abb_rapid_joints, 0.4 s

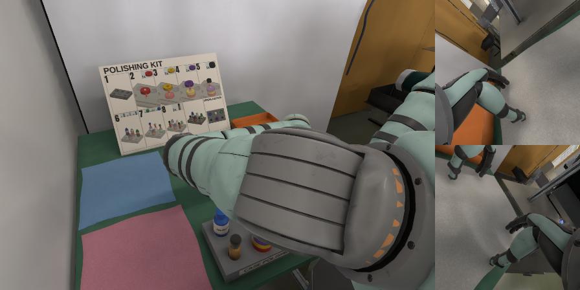R joints 109 7 -114 110 -137 100 -39, 338 -2 22, -1 0 -100, 75 -67 -1, 65, tips 12 0 104, 18 78 105, 4 78 105. L joints 55 44 -61 104 62 -64 47, 493 70 23, 0 0 -100, -74 67 0, 66, tips 13 0 104, 18 -78 105, 3 -79 105. Torso joints 241. Base. Camera -107 303 532, 81 5 -58, 6 -100 0
T_ROB_R: MoveAbsJ [109.1,6.8,-114.3,110.3,-136.6,99.7,-39.4], vmax, fine, tool0;
T_ROB_R: g_MoveTo 65.4;
T_ROB_R: Set_thumb [12.2,0.2,104.5];
T_ROB_R: Set_index [18.1,78.1,105.4];
T_ROB_R: Set_middle [3.5,78.3,105.3];
T_ROB_L: MoveAbsJ [54.8,44.5,-60.8,104.0,62.3,-64.0,46.9], vmax, fine, tool0;
T_ROB_L: g_MoveTo 65.9;
T_ROB_L: Set_thumb [12.6,0.1,104.4];
T_ROB_L: Set_index [17.9,-78.2,105.3];
T_ROB_L: Set_middle [3.4,-78.7,105.0];
Set_torso [241.4];
Set_base [0.0,0.0,0.0];

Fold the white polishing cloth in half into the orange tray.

T_ROB_R: MoveAbsJ [107.7,5.7,-115.5,108.8,-137.3,99.0,-38.8], vmax, fine, tool0;
T_ROB_R: g_MoveTo 65.9;
T_ROB_R: Set_thumb [12.3,0.3,104.5];
T_ROB_R: Set_index [17.9,79.1,106.0];
T_ROB_R: Set_middle [3.6,78.5,105.0];
T_ROB_L: MoveAbsJ [53.7,43.8,-61.1,102.6,61.3,-62.1,45.5], vmax, fine, tool0;
T_ROB_L: g_MoveTo 66.0;
T_ROB_L: Set_thumb [12.6,-0.4,104.5];
T_ROB_L: Set_index [18.0,-78.2,105.3];
T_ROB_L: Set_middle [3.5,-79.1,104.8];
